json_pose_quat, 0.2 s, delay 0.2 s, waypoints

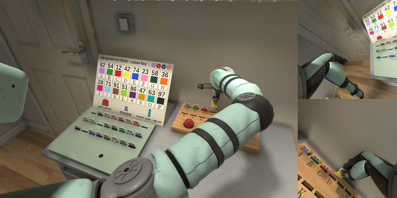R 558 -649 104, 0 0 -100, 82 -57 0, 0, tips 12 35 104, 20 43 105, 4 45 104. L 447 123 344, 0 1 -100, -98 -19 0, 81, tips 13 10 103, 18 -89 104, 3 -90 105. Base. Camera -72 -242 639, 80 -12 -59, -18 -98 -5
{"right": {"position": [0.558, -0.649, 0.104], "rotation": [0.001, -0.885, -0.466, 0.001], "gripper": 0.000, "thumb": [0.012, 0.035, 0.104], "index": [0.020, 0.043, 0.105], "middle": [0.004, 0.045, 0.104]}, "left": {"position": [0.447, 0.123, 0.344], "rotation": [0.002, -0.770, 0.638, 0.002], "gripper": 0.081, "thumb": [0.013, 0.010, 0.103], "index": [0.018, -0.089, 0.104], "middle": [0.003, -0.090, 0.105]}, "base": [0.000, 0.000, 0.000]}

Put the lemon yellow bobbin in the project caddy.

{"right": {"position": [0.557, -0.648, 0.100], "rotation": [-0.006, -0.891, -0.454, -0.009], "thumb": [0.015, 0.052, 0.096], "index": [0.017, 0.034, 0.101], "middle": [0.005, 0.038, 0.101]}, "left": {"position": [0.446, 0.124, 0.344]}}
